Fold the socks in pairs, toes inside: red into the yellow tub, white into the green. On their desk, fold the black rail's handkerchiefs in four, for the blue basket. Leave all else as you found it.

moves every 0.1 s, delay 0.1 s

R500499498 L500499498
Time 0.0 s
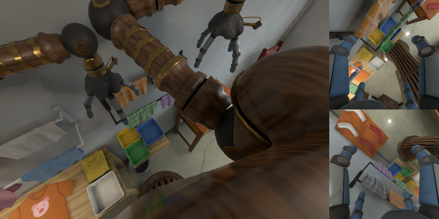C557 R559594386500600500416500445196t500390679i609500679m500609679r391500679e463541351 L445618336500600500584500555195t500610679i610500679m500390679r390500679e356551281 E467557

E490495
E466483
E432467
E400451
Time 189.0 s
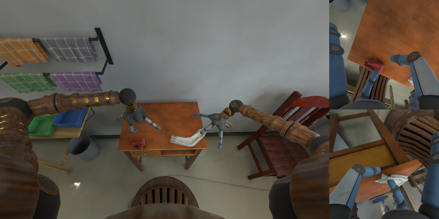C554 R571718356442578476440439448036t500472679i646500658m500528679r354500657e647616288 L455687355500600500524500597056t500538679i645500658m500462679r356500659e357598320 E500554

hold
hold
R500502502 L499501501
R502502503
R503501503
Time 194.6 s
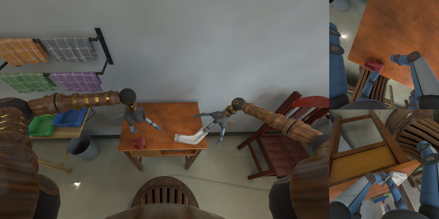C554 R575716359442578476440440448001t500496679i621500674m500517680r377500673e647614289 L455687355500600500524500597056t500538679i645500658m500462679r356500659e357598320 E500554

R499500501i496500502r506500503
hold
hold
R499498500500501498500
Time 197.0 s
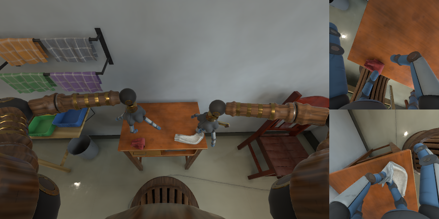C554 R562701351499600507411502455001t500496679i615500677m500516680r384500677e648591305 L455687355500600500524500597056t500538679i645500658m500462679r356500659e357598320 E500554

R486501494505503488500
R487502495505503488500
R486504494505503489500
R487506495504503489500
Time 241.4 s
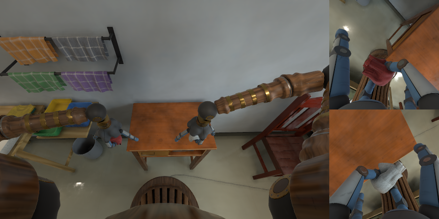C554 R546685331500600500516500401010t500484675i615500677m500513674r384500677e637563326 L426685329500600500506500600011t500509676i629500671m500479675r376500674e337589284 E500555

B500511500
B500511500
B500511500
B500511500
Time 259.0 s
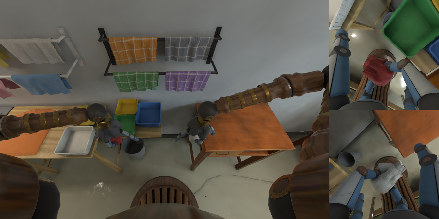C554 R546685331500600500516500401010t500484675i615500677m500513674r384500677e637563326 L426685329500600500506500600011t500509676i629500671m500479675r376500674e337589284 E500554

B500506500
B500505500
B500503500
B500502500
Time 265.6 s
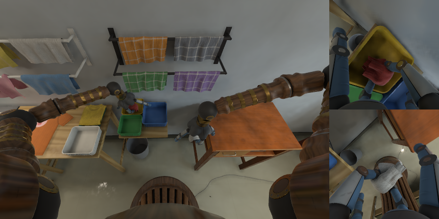C555 R546685331500600500516500401010t500484675i615500677m500513674r384500677e636563325 L439704403521595523501476597015t500510678i635500667m500476678r368500669e359607311 E500554

Li505500496r492500494
Li504500496r494500495
Li505500496r496500496
Lt500506501i505500496m500496500r496500496
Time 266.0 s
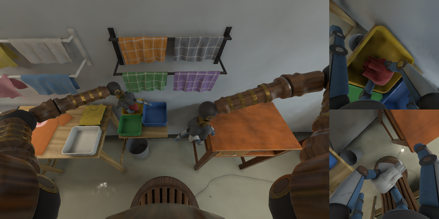C555 R546685331500600500516500401010t500484675i615500677m500513674r384500677e636563325 L439704403521595523501476597016t500511678i638500664m500475678r360500663e359607311 E500554

Lt500521502m500486501r495500496
Lt500537503i505500496m500477501r493500494
Lt500529500i504500496m500478500r493500494
Lt500518498m500481500
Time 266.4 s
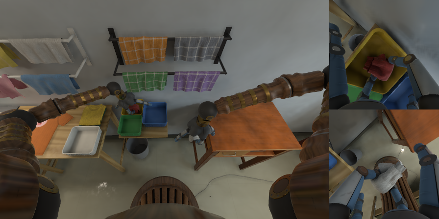C555 R546685331500600500516500401010t500484675i615500677m500513674r384500677e636563325 L439704403521595523501476597059t500538681i643500660m500460679r358500661e359607311 E500554

Lt500508498m500488500r497500497
Lt500505499m500491500
Lt500506501
Lt500507501m500493500r496500497
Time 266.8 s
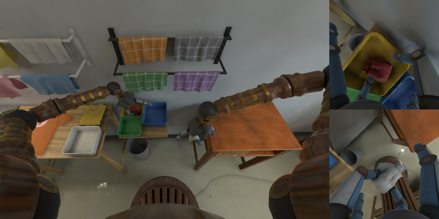C555 R546685331500600500516500401010t500484675i615500677m500513674r384500677e636563325 L439704403521595523501477597077t500546678i646500657m500449678r357500660e359607311 E500554

Lt500508501
Lt500510502r497500497
Lr499500499
Lt500511502m500493501
Lt500512503
Lt500513503m500493502
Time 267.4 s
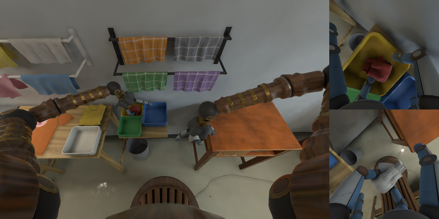C555 R546685331500600500516500401010t500484675i615500677m500513674r384500677e636563326 L439704403521595522501477597077t500547677i646500657m500450678r354500657e359607312 E500554

Lt500513503m500492502
Lt500514503
Lt500514503
Lt500515503m500491501
hold
Lt500515503m500489502
L500499500t500516503
hold
L501499500t500516503m501488501
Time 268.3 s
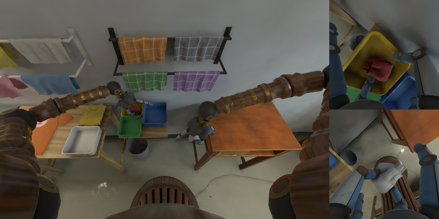C555 R546685331500600500516500401010t500484675i615500677m500513674r384500677e636563326 L439704403521595522501477597078t500549678i646500657m500451679r354500657e359607312 E500554

L501499500t500516503
L500498499
L500498499t500517502m500487501
hold
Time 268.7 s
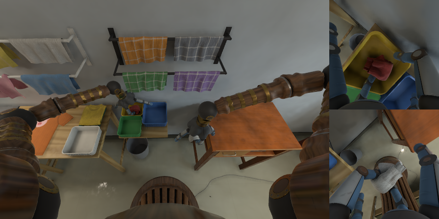C555 R546685331500600500516500401010t500484675i615500677m500513674r384500677e636563326 L440703403521595522501478597079t500550679i646500657m500452679r354500657e359606312 E500554

L500499500m500486501
L500498500m500485501
L500498500
L500498500t500514502m500485501
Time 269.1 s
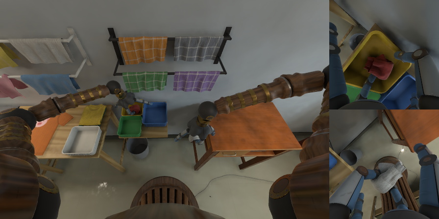C555 R546685331500600500516500401010t500484675i615500677m500513674r384500677e636563326 L440702403521595522501478597081t500552679i646500657m500452679r354500657e359606312 E500554

Lm500485501
Lt500513502m500485501
Lm500485501
Lt500512502m500485501
L500500499
L500499498t500511502m500485501
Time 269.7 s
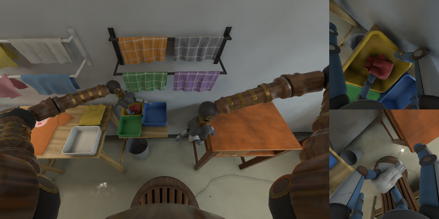C555 R546685331500600500516500401010t500484675i615500677m500513674r384500677e636563326 L440702403521595522501478597082t500552679i646500657m500450679r354500657e359606312 E500554

L500497496
L500496496m500485501
L500495496t500510501
L499494495t500503500m500495500
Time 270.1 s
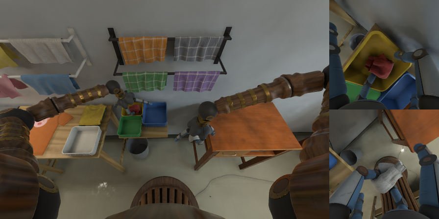C555 R546685331500600500516500401010t500484675i615500677m500513674r384500677e636563325 L439701402521595522501477597085t500552679i646500657m500448679r354500657e358605311 E500554

L499493495t500496499i497500503m500506499r504500503
L499493496t500491498i492500506m500513497r507500506
L499492496t500489498m500514497r508500506
L499492496t500502501i499500501m500498501r501500501
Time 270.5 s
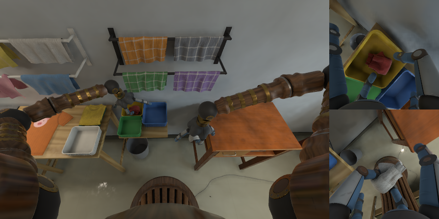C555 R546685331500600500516500401010t500484675i615500677m500513674r384500677e636563325 L439698401521595523501476597073t500547678i641500662m500454677r358500661e356604310 E500555

L499492496i506500495r494500495
L499492495
L499493495i504500497
L499494494
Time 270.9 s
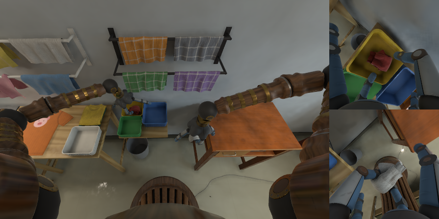C555 R546685331500600500516500401010t500484675i615500677m500513674r384500677e636563325 L438695399521595523501476597081t500551679i644500659m500450679r355500658e355603309 E500554

L499494494
L499494494
L499495494
L499496494
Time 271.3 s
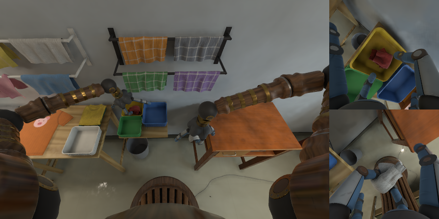C555 R546685331500600500516500401010t500484675i615500677m500513674r384500677e636563325 L438693397521595523501476597082t500551679i646500658m500450679r354500657e353601307 E500554

L499496494
hold
L500499498
hold
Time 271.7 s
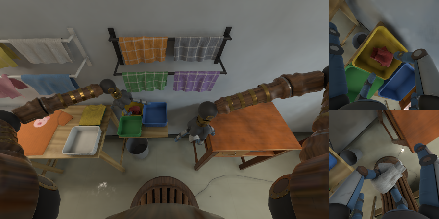C555 R546685331500600500516500401010t500484675i615500677m500513674r384500677e636563326 L437692395521595523501476597082t500551679i646500658m500450679r354500657e352601306 E500555

hold
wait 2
L494497492500500501500
L488495484500500502500
L484494480500500502500
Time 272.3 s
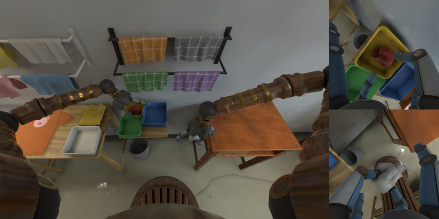C555 R546685331500600500516500401010t500484675i615500677m500513674r384500677e636563325 L435691393520595523501477597082t500551679i646500658m500450679r354500657e351600305 E500554

L484495480500501502500
L483495480500501502500
L481495479500501502500
L480495478499500502500
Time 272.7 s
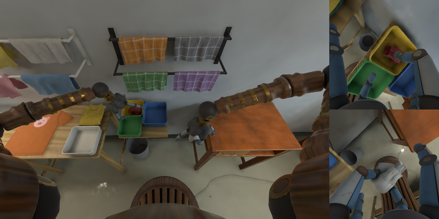C554 R546685331500600500516500401010t500484675i615500677m500513674r384500677e637563326 L428689385517596523503476597082t500551679i646500658m500450679r354500657e345597297 E500555

L479495478499500503500
L478495478499501503500
L477495478499502502500
L475495479498502502500
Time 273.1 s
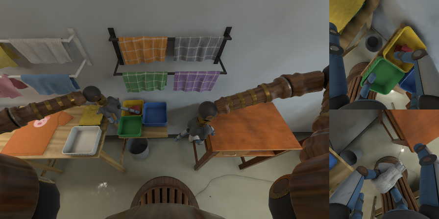C554 R546685331500600500516500401010t500484675i615500677m500513674r384500677e637563326 L418687376514596522505477597082t500551679i646500658m500450679r354500657e339593288 E500554

L475496479497502503500
L474496479496502503500
L474495479496502503500
L473495479496502502500
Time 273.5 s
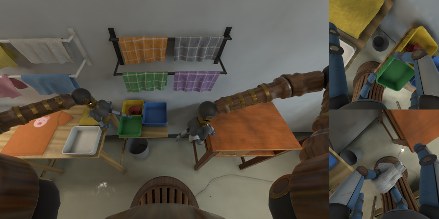C554 R546685331500600500516500401010t500484675i615500677m500513674r384500677e637563326 L406686367511598518508481598082t500551679i646500658m500450679r354500657e334587279 E500555

L473496479496502502500
L472496480496502503500
L473496481496502503500
L473496482496502503500
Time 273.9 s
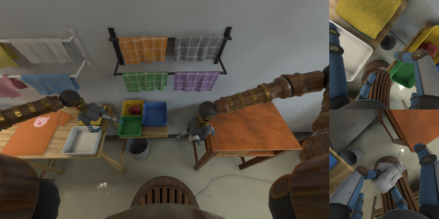C554 R546685331500600500516500401010t500484675i615500677m500513674r384500677e637563326 L394684358508599512512487598082t500551679i646500658m500450679r354500657e331580271 E500555

L473496482496502502500
L473496483497502502500
L474497483497502502500e497491486
L474497484497502503500e498492489
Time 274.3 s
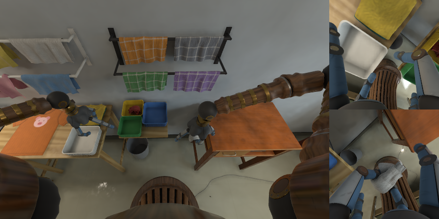C554 R546685331500600500516500401010t500484675i615500677m500513674r384500677e637563326 L382683351505600508516492598082t500551679i646500658m500450679r354500657e328574263 E500554

L475497486497502503500
L477497487497501502500
L478498488497501502500
L479498489497501502500
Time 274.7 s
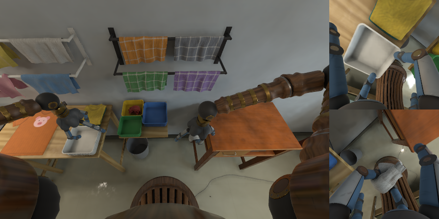C554 R546685331501600500516500401010t500484675i615500677m500513674r384500677e637563326 L370682345502600503518497598082t500551679i646500658m500450679r354500657e327570257 E500554

L481498490498501502500
L489498493499501501500
hold
hold
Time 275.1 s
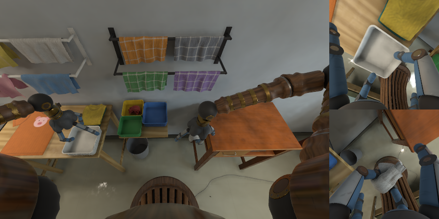C554 R546685331501600500516500401010t500484675i615500677m500513674r384500677e637563326 L364682341500600501520499598082t500551679i646500658m500450679r354500657e327567254 E500554

L501499500
R499500499
R492500500500501500500
R483499501501502500500
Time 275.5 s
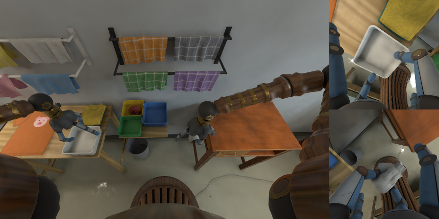C554 R546685331501600500516500401010t500484675i615500677m500513674r384500677e637563326 L363682342500600500520500598082t500551679i646500658m500450679r354500657e327567254 E500554

R478499502501503500500
R477500502501503501500
R477500502501503501500
R476500503501503501500
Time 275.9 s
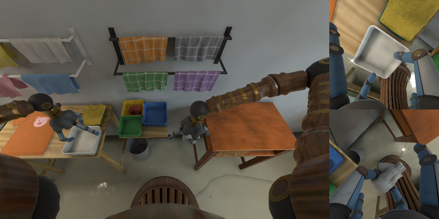C554 R536685333500600501511501401010t500484675i615500677m500513674r384500677e630568331 L364682342500600500520500598082t500551679i646500658m500450679r354500657e327567254 E500554

R475500504501503501500
R474501503501503501500
R473500504501504500500
R472500505501504501500
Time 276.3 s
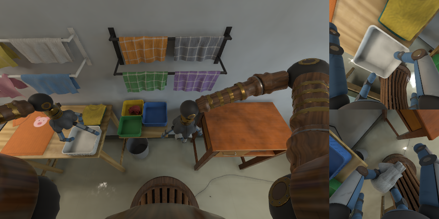C554 R524685335499600502506502400010t500484675i615500677m500513674r384500677e622573338 L364682342500600500520500598082t500551679i646500658m500450679r354500657e327567254 E500554

R471501505501504501500
R472501506501504501500
R471501505501503501500e471507513
R470500506502504501500
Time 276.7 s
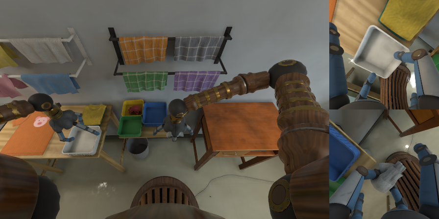C554 R512686338499600503500503400010t500484675i615500677m500513674r384500677e611578343 L364682341500600500520500598082t500551679i646500658m500450679r354500657e327567254 E500555

R469500506502504501500
R469501506501504501500
R469501508501504501500
R469501508501504501500
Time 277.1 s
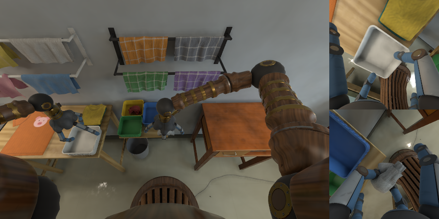C554 R498686341499600505494505400010t500484675i615500677m500513674r384500677e598582348 L364682341500600500520500598082t500551679i646500658m500450679r354500657e327567254 E500554

R468501508500505501500
R467501509500505501500
R466501510501504501500e466503507
R466501510501504501500e465502506
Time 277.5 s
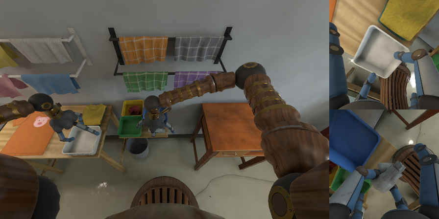C554 R483687346498600505487504401010t500484675i615500677m500513674r384500677e585586352 L364682341500600500520500598082t500551679i646500658m500450679r354500657e327567254 E500554

R466501511500504501500e467505504
R467501511500504501500e468508502
R469501512501504501500
R469501512501505501500
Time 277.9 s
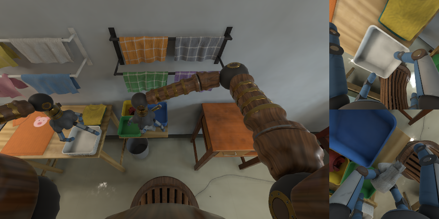C554 R468688351498600505481504402010t500484675i615500677m500513674r384500677e571587354 L364682341500600500520500598082t500551679i646500658m500450679r354500657e328567254 E500555

R470502512500505501500
R472503511500504501500
R473503511501504501500e470504498
R475504511501504500500e471501498
